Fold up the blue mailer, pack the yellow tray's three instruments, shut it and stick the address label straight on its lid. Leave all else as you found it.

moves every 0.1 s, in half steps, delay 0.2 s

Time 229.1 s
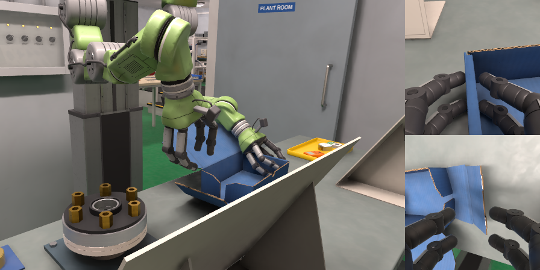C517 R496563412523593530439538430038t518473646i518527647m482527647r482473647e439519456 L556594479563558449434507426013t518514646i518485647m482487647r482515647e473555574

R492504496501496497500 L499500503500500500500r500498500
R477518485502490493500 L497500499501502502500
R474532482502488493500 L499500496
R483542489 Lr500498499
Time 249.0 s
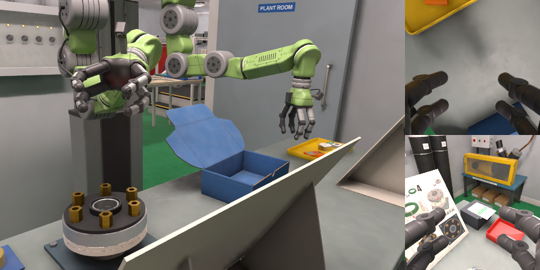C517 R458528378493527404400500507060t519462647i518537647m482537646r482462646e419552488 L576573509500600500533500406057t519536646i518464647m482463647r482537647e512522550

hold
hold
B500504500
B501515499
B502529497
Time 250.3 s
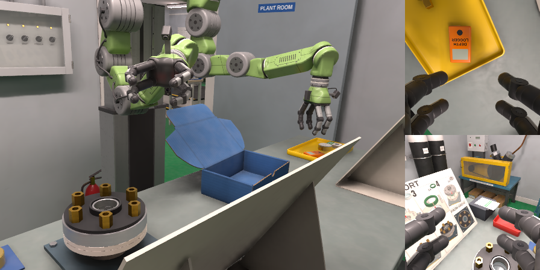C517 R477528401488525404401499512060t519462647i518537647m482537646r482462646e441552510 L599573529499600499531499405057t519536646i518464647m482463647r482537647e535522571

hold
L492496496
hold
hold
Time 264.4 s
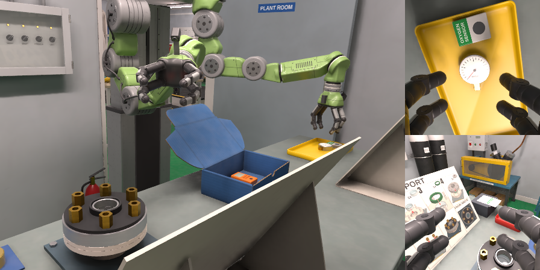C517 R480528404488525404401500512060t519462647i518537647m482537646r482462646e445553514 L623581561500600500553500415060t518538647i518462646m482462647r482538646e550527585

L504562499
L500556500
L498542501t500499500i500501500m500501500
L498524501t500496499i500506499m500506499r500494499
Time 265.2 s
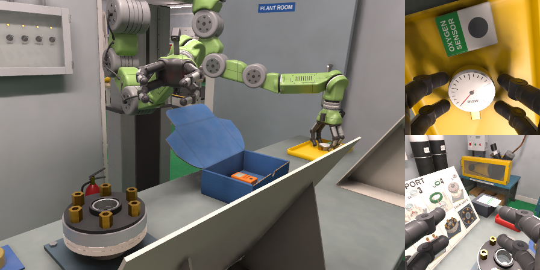C517 R480528404488525404401500512060t519462647i518537647m482537646r482462646e445553514 L624598560500600500553500415055t518536646i518465646m482465646r482535646e551534584

Lt500497500i500503500m500502500r500497500
Li500505500m500505500r500495500
Lt500491498i500512498m500513498r500488498
Lt500498500i500503500m500503500r500497500
Lt500499500i500499500
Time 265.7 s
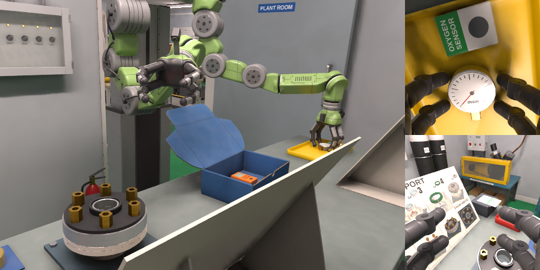C517 R480528404488525404401500512060t519462647i518537647m482537646r482462646e445553514 L624598560500600500553500415051t518534647i518467646m482467647r482533646e550534584

Lt500500501i500498501m500497501
Lt500498500i500502500m500501500r500499500
Lt500497499i500505499m500506499r500494499
Lt500490497i500515496m500516496r500484496
Lt500484496i500523493m500523493r500477493
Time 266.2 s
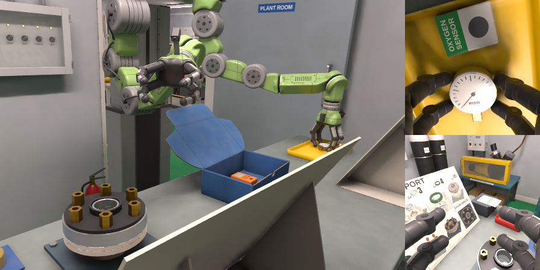C517 R480528404488525404401500512060t519462647i518537647m482537646r482462646e445553514 L624598560500600500553500415046t518531647i518469646m482470647r482531646e550534584

Lt500484496i500523494
Lt500484496i500523493m500518494r500481494
Li500524493
Li500524492
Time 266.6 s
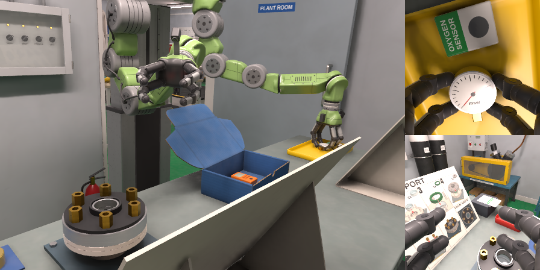C517 R480528404488525404401500512060t519462647i518537647m482537646r482462646e445553514 L624598560500600500553500415040t519528646i518472646m482477645r482523645e550534584

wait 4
L498476501
L498452501
L498426501
L493414498
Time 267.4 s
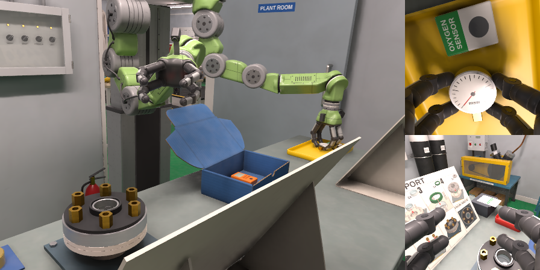C517 R480528404488525404401500512060t519462647i518537647m482537646r482462646e445553514 L624597560500600500553500415040t519528646i518472646m482478645r482523645e550534584

L488420492500502500500
L478436481500504500500
L464456466501510502500
L450470452501518502500
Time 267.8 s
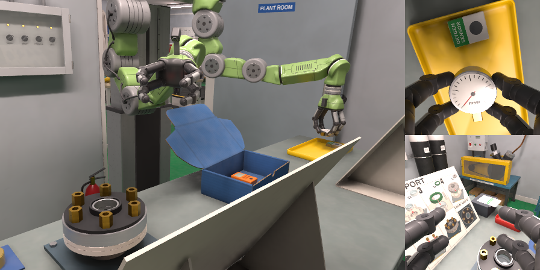C517 R480528404488525404401500512060t519462647i518537647m482537646r482462646e445553514 L623582560501600500552499415040t519528646i518472646m482478645r482523645e550528584

L433484433501524502500
L419492419500528500500
L410494414500528500500
L408494413499528503500
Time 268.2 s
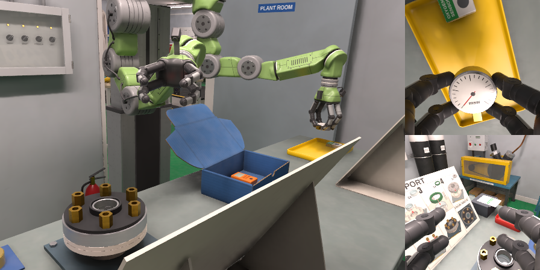C517 R480528404488525404401500512060t519462647i518537647m482537646r482462646e445553514 L614575550500600500542500409040t519528646i518472646m482478645r482523645e544526581

L410496412499530503500
L412496411498530501500
L410496414500528500500
L410496414498528501500
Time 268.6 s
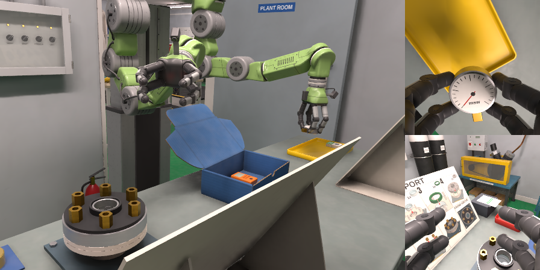C517 R480528404488525404401500512060t519462647i518537647m482537646r482462646e445553514 L596574532500600500523500403040t519528646i518472646m482478645r482523645e534527576

L410496412499530503500
L410496412499530503500
L412494413498528501500
L412494413498528501500
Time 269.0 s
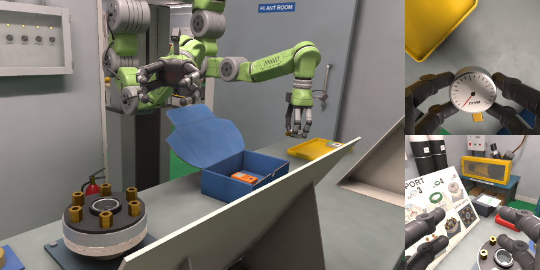C517 R480528404488526404401500512060t519462647i518537647m482537646r482462646e445553514 L578574513500600500502500400040t519528646i518472646m482478645r482523645e527528570

L410494414498528501500
L410494414498530501500
L412494413498530501500e479480448
L412494413498530501500
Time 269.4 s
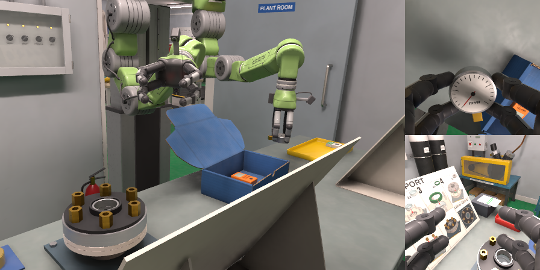C517 R480528404488526404401500512060t519462647i518537647m482537646r482462646e445553514 L559573495500600500481500402040t519528646i518472646m482478645r482523645e522526561

L412494413496528501500
L412496413496528501500t499484495i501524492m501517494r501483494
L415494416496528501500
L423496424497526499500
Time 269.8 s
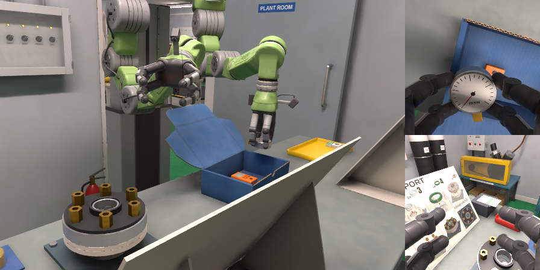C517 R480528404488526404401500512060t519462647i518537647m482537646r482462646e445552514 L541573476500600500461500408040t519528646i518472646m482478645r482523645e517522549

L440504441497520499500i501524492m501517494r501483494
L457516460496516501500i501524492m501517494r501483494
L478538481i501524492m501517494r501483494
L490556491i501524492m501517494r501483494
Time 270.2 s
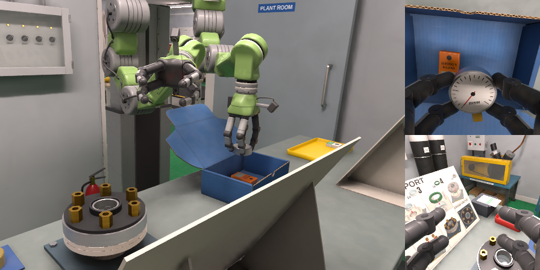C517 R480528403488526404401500512060t519462647i518537647m482537646r482462646e445552514 L525573460500600500445500416040t519528646i518472646m482478645r482523645e511517536

L497572499i501524492m501517494r501483494
L501576502i501524492m501517494r501483494
L503564503i501524492m501517494r501483494
L503546503i501524492m501517494r501483494
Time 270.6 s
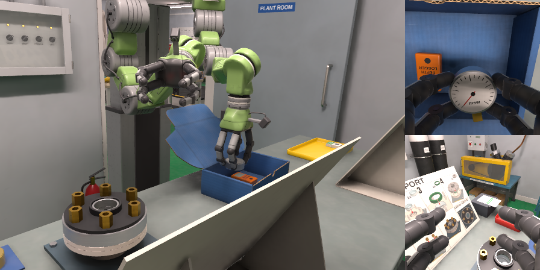C517 R480528404488526404401500512060t519462647i518537647m482537646r482462646e445552514 L521583456499600500442499419040t519528646i518472646m482478645r482523645e510520533

L503532503i501524492m501517494r501483494
L501528504i501524492m501517494r501483494
L501520504i501524492m501517494r501483494
L501514504t499486495i501522493m501515495r501485495
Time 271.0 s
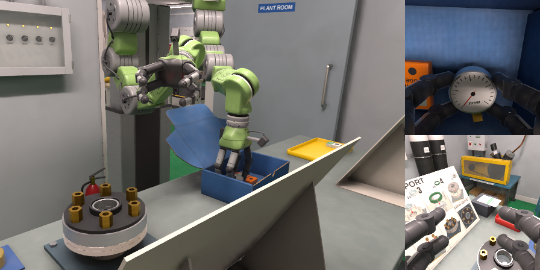C517 R480528403488526404401500512060t519462647i518537647m482537646r482462646e445552514 L522595456499600499442499418040t519528646i518472646m482478645r482523645e510525533

L501506504t499488497i501518495m501512497r501488497
L499502503t500492498i501513497m501508498r501492498
Lt500497499i500505499m500503499r500497499
Lt500501500i500499500m500500499r500500499
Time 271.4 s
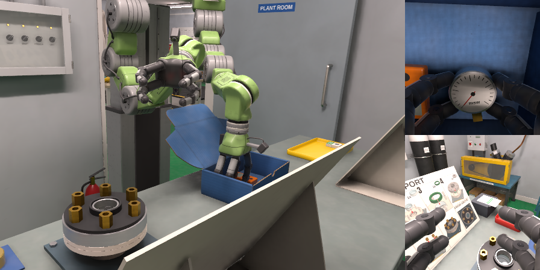C517 R480528403488526404401500512060t519462647i518537647m482537646r482462646e445552514 L522598456499600499442498418040t518528646i518472646m482477645r482523645e510526533

Lt500501500i500499500m500499500r500501500
Lt500501500i500498500m500498500r500501500
Lt500502500i500498500m500498500r500502500
Lm500498500
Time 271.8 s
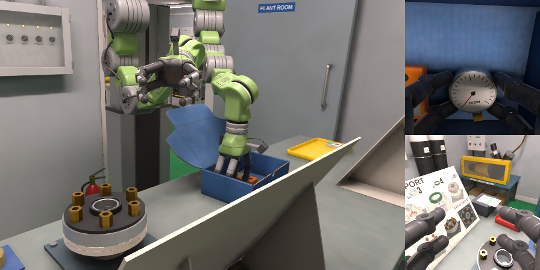C517 R480528403488526404401500512060t519462647i518537647m482537646r482462646e445552514 L522598456499600499442498418044t519531646i518470646m482476645r482525645e510526533

hold
Lm500496500r500504500
Li500499500m500494501r500505501
Lr500505501
Lm500496501
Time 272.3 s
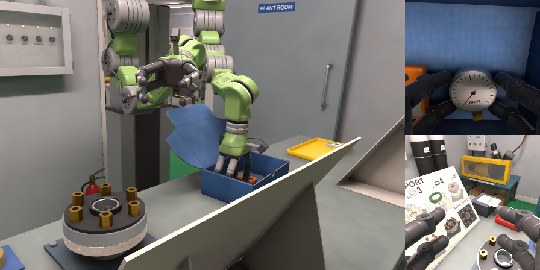C517 R480528403488526404401500512060t519462647i518537647m482537646r482462646e445552514 L522598456499600499442498418048t519532646i518468646m482473645r482527645e510526533

hold
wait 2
L501498504r500501500
L502498506
hold
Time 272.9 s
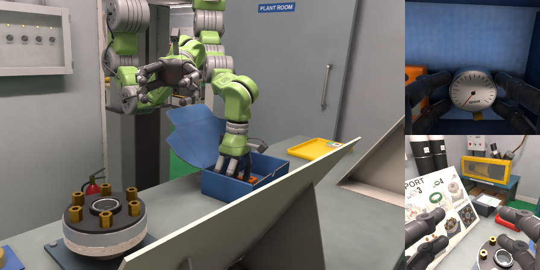C517 R480528403488526404401500512060t519462647i518537647m482537646r482462646e445552514 L522598456499600499442498418049t519532646i518468646m482467646r482532646e510526533

L500498506
hold
hold
hold
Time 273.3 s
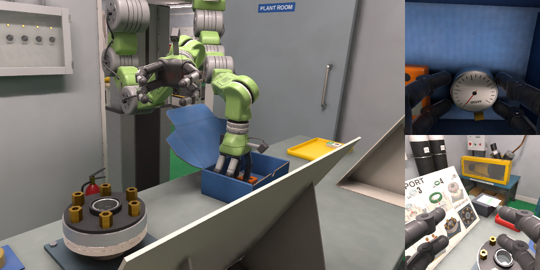C517 R480528403488526404401500512060t519462647i518537647m482537646r482462646e445552514 L522598457499600499442498418049t519533646i518468646m482467646r482533646e510526534

L499482503t500502500i500498500m500498500r500502500
L499464503
L501442502
L501428504
L500412504
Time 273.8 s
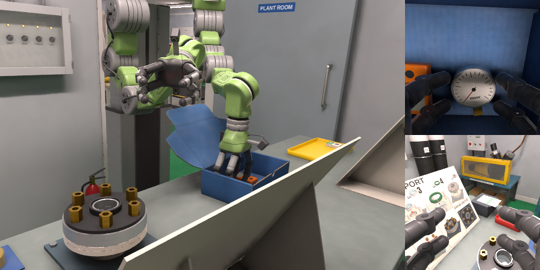C517 R480528403488526404401500512060t519462647i518537647m482537646r482462646e445552514 L522595457499600498442498418051t519534646i518467646m482466646r482534646e510526534

L500406506
L506420511
L515442518502498499500t500503500i500497500m500497500r500503500
L529466532502490499500
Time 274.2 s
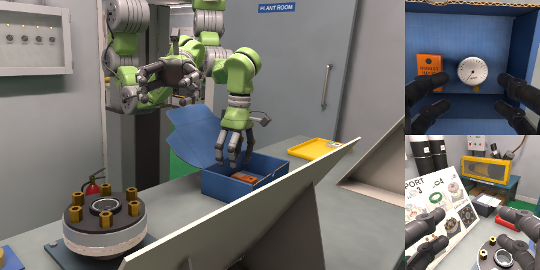C517 R480528403488526404401500512060t519462647i518537647m482537646r482462646e445552514 L522579457499600498442498418053t519535646i518466646m482466646r482534646e510520535

L545482545502482499500i500496500m500497500
L562498562503474501500t500503500i500496500m500497500r500503500
Re501502497 L575504575501470502500m500497500r500503500e528518553
L583510584500468500500t500504500i500496500m500496500r500504500
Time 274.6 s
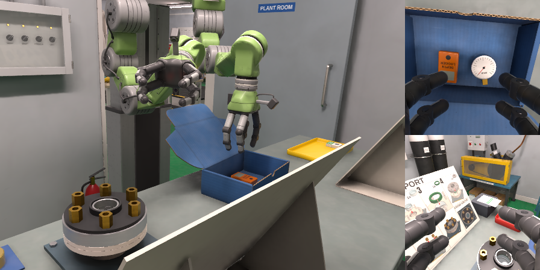C517 R480528403488526404401500512060t519462647i518537647m482537646r482462646e445552514 L528570462500600498448498415058t519537646i518463646m482463646r482537646e512518539

L586510588502468499500
L586510588504468499500
L585510586502468499500
L585510586502468499500
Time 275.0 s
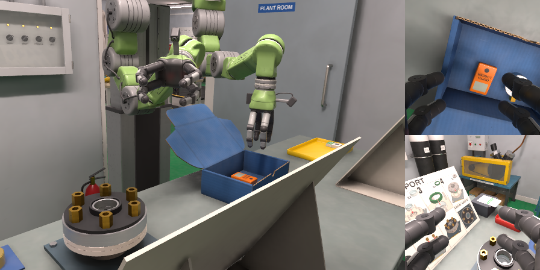C517 R480528404488526404401500512060t519462647i518537647m482537646r482462646e445553514 L544572478499600498467498405066t519541646i518459646m482460646r482540646e518523551

L588510587503468501500
L588510587503468501500
L586510588502468499500
L586510588502468499500
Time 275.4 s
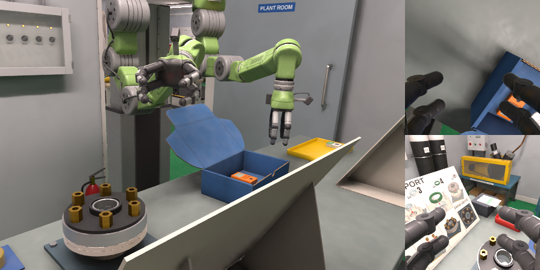C517 R480528403488526404401500512060t519462647i518537647m482537646r482462646e445553514 L561574495499600498490498401067t519542646i518459646m482459646r482541646e523527562

L585510586502468499500
L585510586502466499500
L585508586502468499500
L585508586502468499500
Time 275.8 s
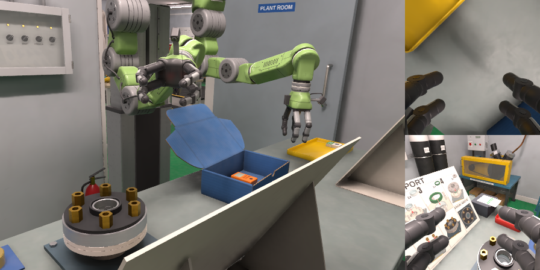C517 R480528404488526404401500512060t519462647i518537647m482537646r482462646e445553514 L579576513499600498513499401067t519542646i518459646m482459646r482541646e528529570

L585508584501468497500
L583510586501468497500
L585508586501468497500
L583508586502468499500
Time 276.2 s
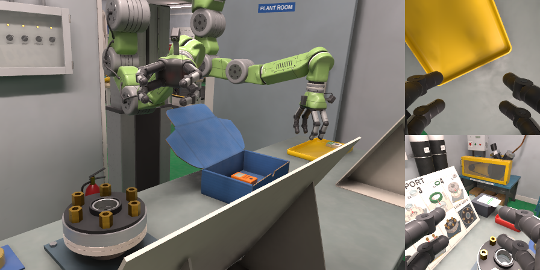C517 R480528404488526404401500512060t519462647i518537647m482537646r482462646e445553514 L597578530499600499535499406067t519542646i518459646m482459646r482541646e536530575

L585508584502468499500
L585508584501468497500
L582508583501468497500
L579508580501470497500
